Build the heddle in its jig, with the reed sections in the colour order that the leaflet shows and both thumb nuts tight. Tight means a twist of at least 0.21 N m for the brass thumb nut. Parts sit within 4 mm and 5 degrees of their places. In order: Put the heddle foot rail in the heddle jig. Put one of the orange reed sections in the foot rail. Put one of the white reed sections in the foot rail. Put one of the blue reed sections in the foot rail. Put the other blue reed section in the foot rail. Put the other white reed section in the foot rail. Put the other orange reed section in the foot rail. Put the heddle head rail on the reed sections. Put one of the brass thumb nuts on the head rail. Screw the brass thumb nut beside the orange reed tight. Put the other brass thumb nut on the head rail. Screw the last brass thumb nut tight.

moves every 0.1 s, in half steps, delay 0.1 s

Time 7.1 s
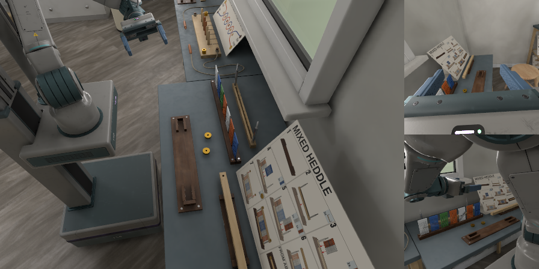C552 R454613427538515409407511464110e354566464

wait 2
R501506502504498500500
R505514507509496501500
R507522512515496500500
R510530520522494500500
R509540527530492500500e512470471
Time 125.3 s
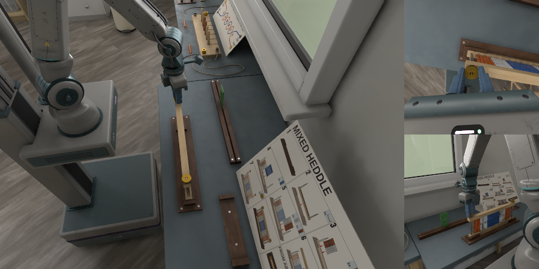C552 R474660416501600501541500409025e410542417

hold
R501500502500498500511
hold
hold
hold
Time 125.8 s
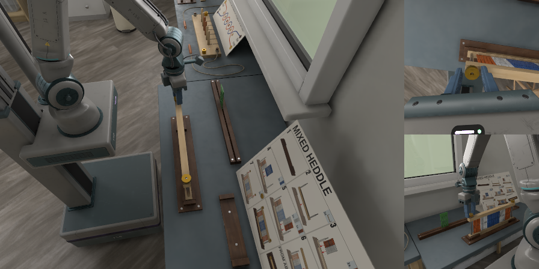C552 R475661417501600500537500407036e410542418

R499498498502492499500
R500500500502452499500
R500500500500406500500
R500500500500382500500
R500500500500378500500
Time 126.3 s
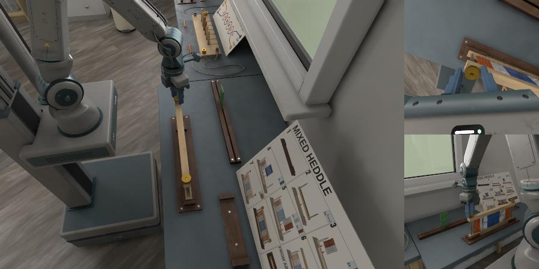C552 R475660417501600501565500424036e410542416

R499500498500378500500
R500500500500378500500
R500500500500380500500
R500500500502380499500
R500500500500378500500
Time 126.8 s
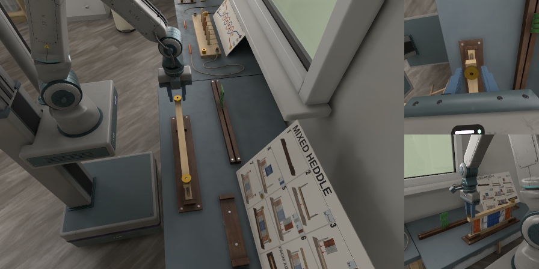C552 R475660416501600501597499523036e410542412

R500500500500378500500
R500500500500378500500
R500500500500378500500
R500500500500378500500
R500500500500378500500
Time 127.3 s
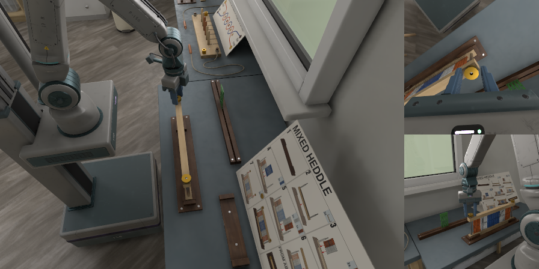C552 R475660416501600501534499594036e411542409

R500500500500380500500
R500500500500380500500
R500500500500378500500
R500500500500378500500
R500500500500378500500
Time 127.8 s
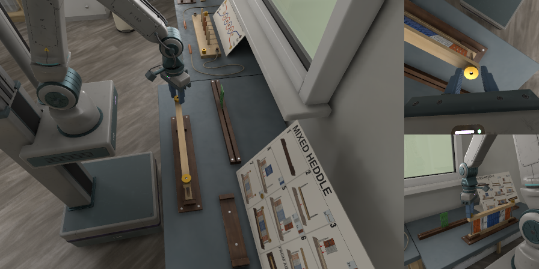C552 R475660416501600501432500573036e411542406

R500500500500378500500
R500500500502378499500
R500500500502378499500
R500500500500378500500
R500500500499384498500
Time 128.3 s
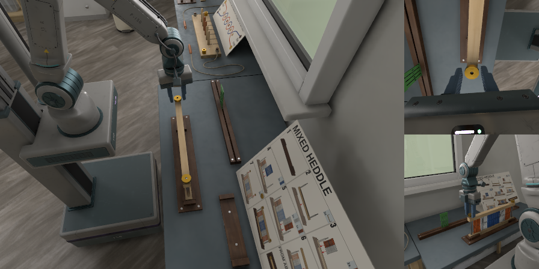C552 R475660416501600501408501462036e412542402

R500500500499414498500
R500498500500448500464
R500500500500478500500
R500500500500494500500
hold
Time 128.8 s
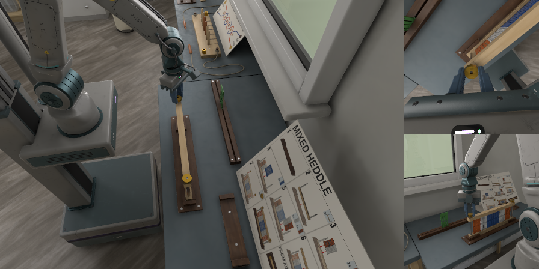C552 R475660416501600501450501413025e412542401

R500500500502508499500
R500500500500550500500
R500500500500596500500
R500500500501620502500
R500500500501624502500
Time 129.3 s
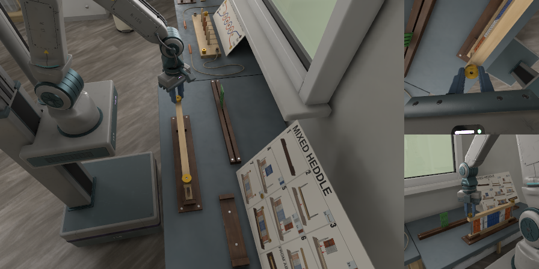C552 R475660416501600501424502435025e412542402

R500500500501624502500
R499500498499624503500
R499500498501624502500
R499500498501626502500
R500500500501626502500
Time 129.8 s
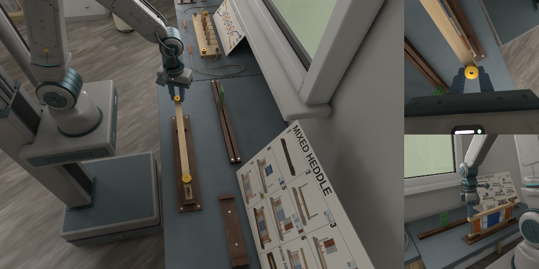C552 R475660417501600501404501529025e411542405

R498500501501624502500
R498500501501624502500
R498500501501624502500
R498500501501624502500
R498500501501624502500
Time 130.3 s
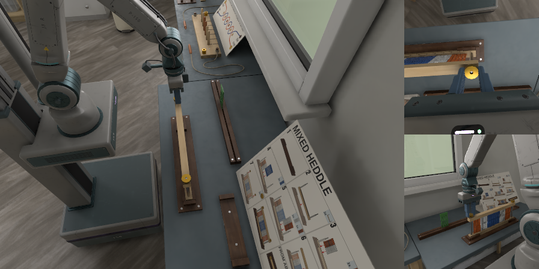C552 R475660416502600501496499600025e411542407

R499500503501626502500
R499500503501626502500
R499498503501624502500
R499498503500624500500
R499498503500624500500
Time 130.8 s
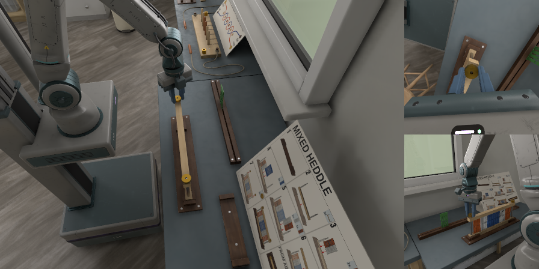C552 R475660416501600501588499547025e410542411

R500498504502624499500
R500498504500624500500
R502498504500624500500
R502498504502624499500e496502521
R502498504501616497500
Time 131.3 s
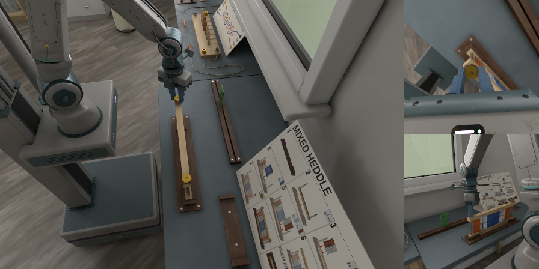C552 R474661416500600501581500441025e410542414

R501498502499576498500
R501498502
hold
hold
R501498502500500500511
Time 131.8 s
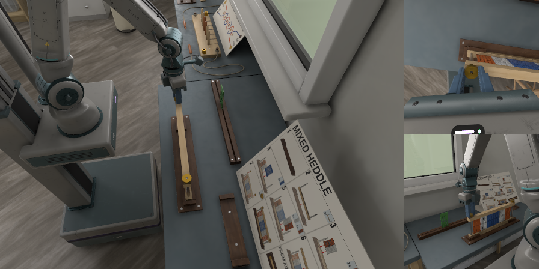C552 R474661416501600501537500407025e410542417

hold
hold
hold
R500500500502472499500
R500500500502426499500
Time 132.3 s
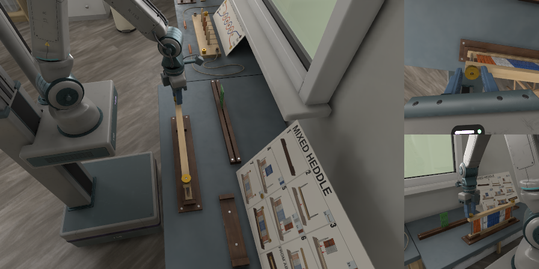C552 R474660416501600501536500407036e409542417

R500500500500392500500
R500500500500380500500
R500500500500378500500
R501500497500378500500
R500500500500378500500
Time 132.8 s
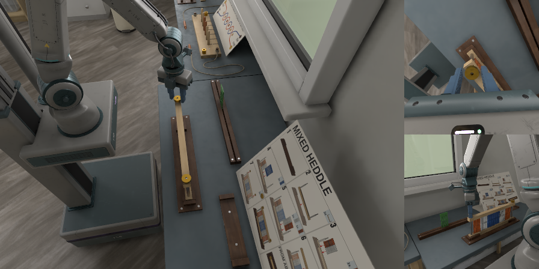C552 R474660417501600501595500470036e410542414

R500500500502378499500
R500500500502380499500
R500500500500380500500
R500500500500378500500
R500500500500378500500
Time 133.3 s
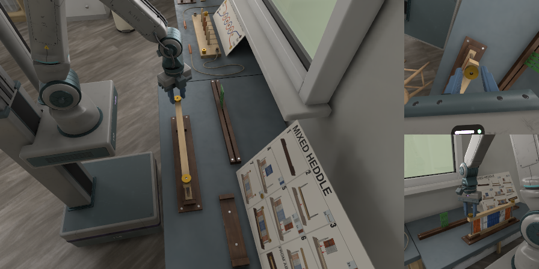C552 R475660416501600501578498562036e410542410

R500500500500378500500
R500500500500378500500
R500500500500378500500
R500500500502378499500
R500500500502378499500
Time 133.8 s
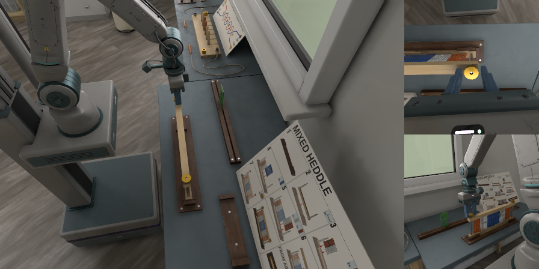C552 R474660416501600501469500595036e411542407

R500500500500380500500
R500500500499380498500
R500500500500378500500
R499498498500378500500
R500500500500378500500
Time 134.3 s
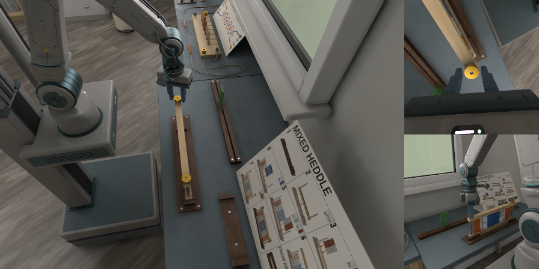C552 R475660416501600501404501527036e411542404

R500500500501378497500
R500500500502378499500
R500500500500398500500
R500500500500432500500
R500500500500464500464
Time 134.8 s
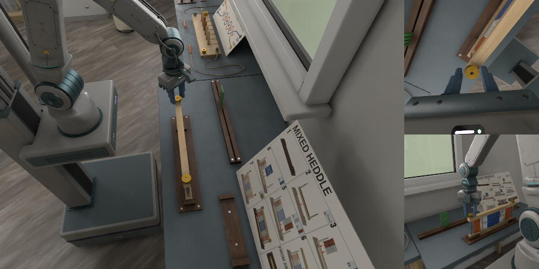C552 R474660416501600501437501422036e412542401

R500500500500486500500
hold
hold
R500500500500528500500
R500500500500574500500
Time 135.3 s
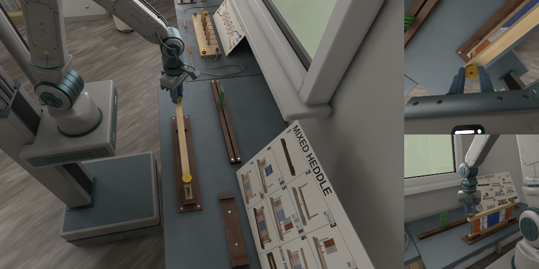C552 R474660416501600501451501413025e412542401

R500500500500610500500
R500500500500624500500
R500500500500626500500
R500500500500624500500
R500500500501624502500
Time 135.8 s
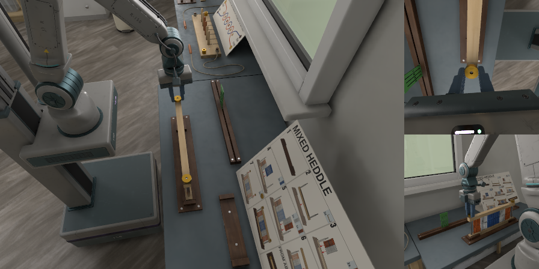C552 R474660416501600501401501485025e411542403

R500500500501624502500
R500500500501624502500
R498500501501624502500
R498500501501626502500
R498500501501626502500
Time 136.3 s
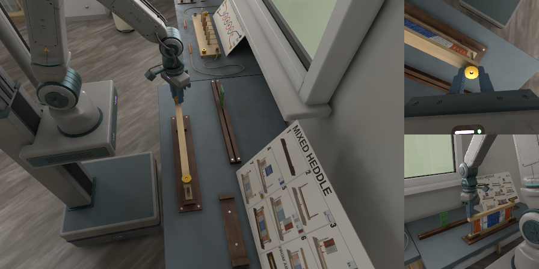C552 R475660416502600500443500582025e411542406

R498498501501624502500
R498498501501624502500
R498498501503624501500
R499498503500624500500
R499498503500626500500
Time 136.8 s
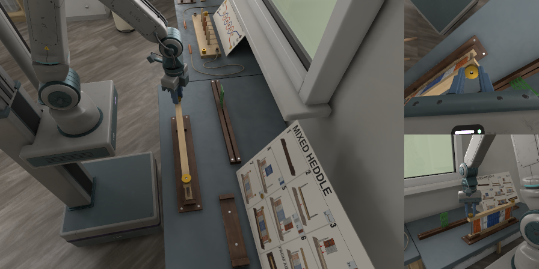C552 R475660416501600501550499587025e411542409

R499498503500626500500
R499498503500624500500
R500498504500624500500
R502498504500624500500
R502498504500624500500
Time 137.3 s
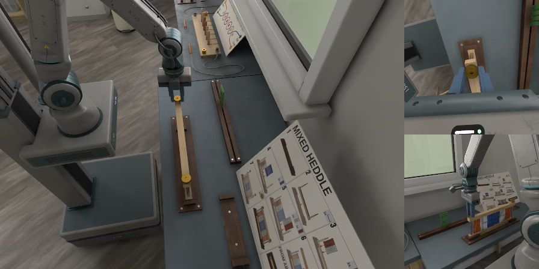C552 R474661416501600501600499492025e410542412

R502498504500624500500
R501498502499624498500
R501498502499598498500
R501498502499550498500
R501498502499514498500
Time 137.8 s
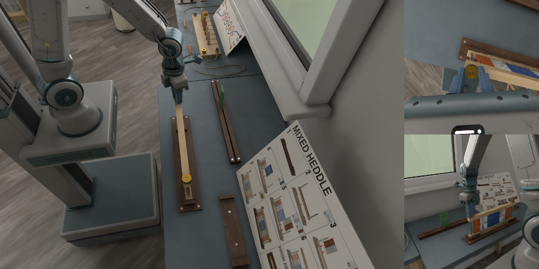C552 R474661416500600501543501410025e410542416

hold
hold
R501498502500500500511
hold
R501498502499498498500
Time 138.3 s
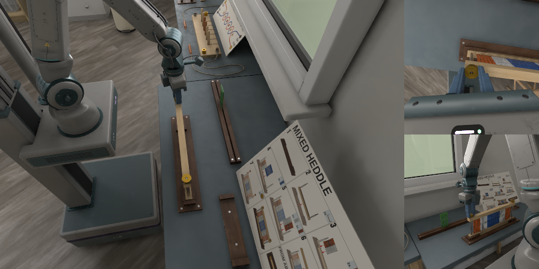C552 R474661416500600501536501407027e410542416

hold
R500500500500472500500
R500500500500426500500
R502500499500392500500
R499500498500380500500
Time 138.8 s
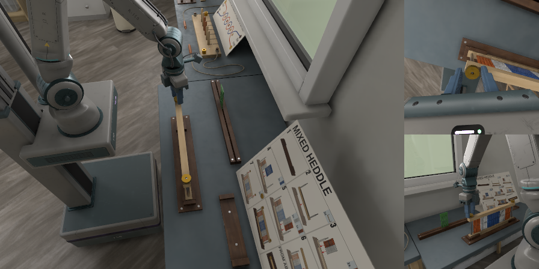C552 R474660417501600501557500418036e410542415

R500500500500380500500
R500500500500380500500
R500500500500378500500
R500500500500378500500
R500500500501378502500
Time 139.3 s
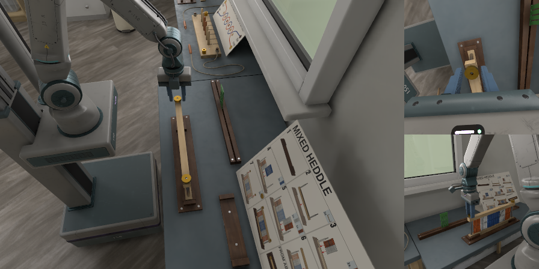C552 R474660416501600501600499501036e410542412

R500500500501378502500
R500500500500378500500
R500498500502378499500
R500498500502378499500
R502500499500378500500
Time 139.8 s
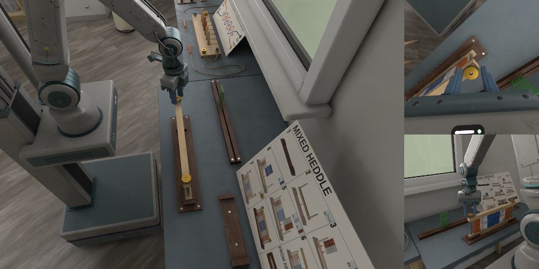C552 R474660417501600501544499590036e411542408

R500502500500378500500
R500500500500380500500
R500500500500380500500e498500496
R500500500499378498500
R499500503500378500500
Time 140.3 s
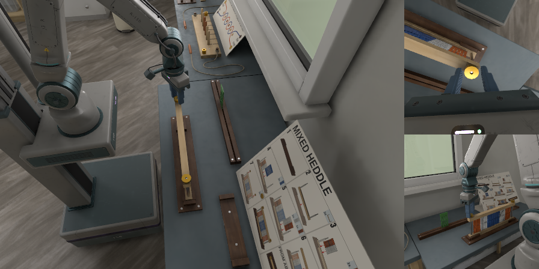C552 R475660416501600501432500573036e411542406

R499500498500378500500
R500500500502378499500
R500500500502378499500
R500500500500378500500
R500500500499378498500
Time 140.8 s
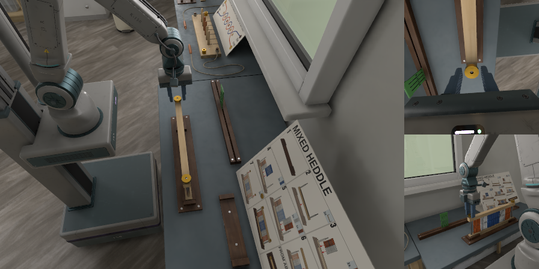C552 R474660416501600501404501472036e411542403

R500500500499398498500
R500498500500432500500
R500500500500464500464
hold
hold
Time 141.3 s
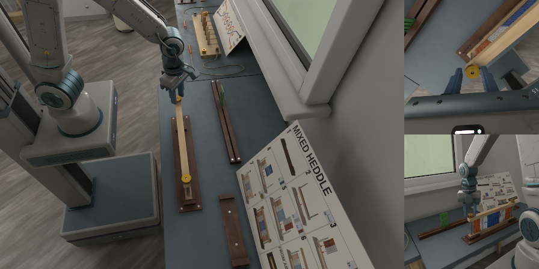C552 R475660417501600501448501414036e412542401

hold
R500500500500526500500
R500500500500574500500
R500500500501610502500
R500500500501624502500
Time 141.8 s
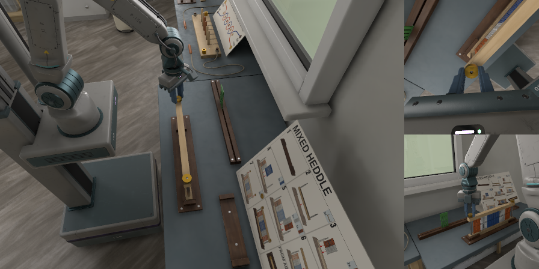C552 R474660416501600500432501427025e411542402

R500500500501626502500
R499500498500624500500
R499500498500624500500
R499498498501624502500
R500498500501624502500
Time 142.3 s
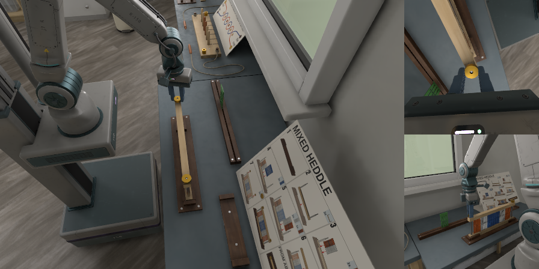C552 R475660416502600501404502529025e411542405

R498500501501624502500
R498500501501626502500
R498498501501626502500
R498498501501624502500
R498498501501624502500
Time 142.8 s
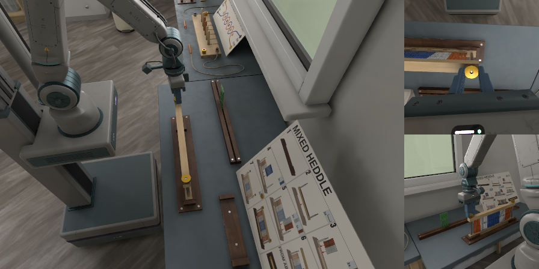C552 R475661416502600500485500599025e411542408

R498498501501624502500
R499498503501624502500
R499498503500624500500
R499498503500624500500
R500498504500626500500
